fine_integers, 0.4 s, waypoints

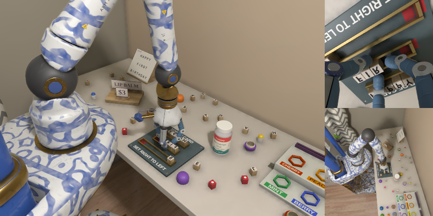R 282 -195 763, 0 0 -100, 99 15 0, 25, tips 0 -20 147, 16 10 146, -20 11 147. Base. Camera -340 -463 1361, 75 34 -56, 42 -91 0
28248,-19456,76342,-20443,-23831,35,2519,0,-2036,14710,1597,986,14610,-1976,1111,14666,0,0,0

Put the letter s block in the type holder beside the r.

28252,-19459,77417,-20442,-23830,34,2675,0,-2125,14707,1850,1083,14622,-1876,1111,14666,17,8,0
